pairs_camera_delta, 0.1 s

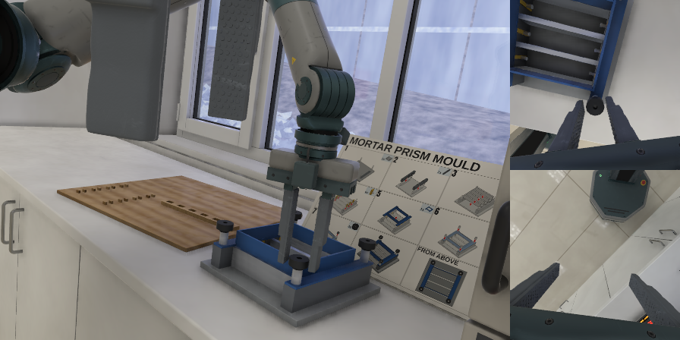R -32 -35 229, -13 97 19, 21 -16 96, 128. L 69 139 714, -13 97 19, 90 19 -40, 40. Base. Camera 361, 13 -97 -19

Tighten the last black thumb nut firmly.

R: position x=+0 y=+0 z=+0 | L: position x=+0 y=+0 z=-1 rotation rx=+0.7 ry=-5.0 rz=-0.9
